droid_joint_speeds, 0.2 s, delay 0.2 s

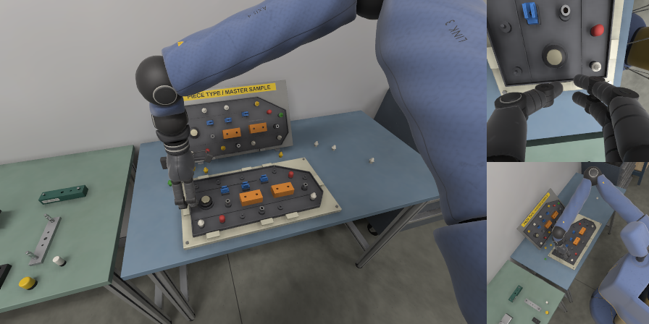R joints 113 6 -107 116 -66 19 14, 538 150 78, -8 0 -100, -99 -11 8, 15, tips 0 -19 176, 15 18 178, -15 18 178. Torso joints 640. Head -2 43. Camera 140 -5 595, 73 -2 -68, -3 -100 0

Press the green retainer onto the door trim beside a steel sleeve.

[-0.06, -0.22, -0.05, -0.59, -0.07, 0.15, -0.13, 0.90, 0.000, 0.000, 0.000, 0.000, 0.000, 0.000, 0.000, 0.000, 0.000, 0.000, 0.00, 0.00]
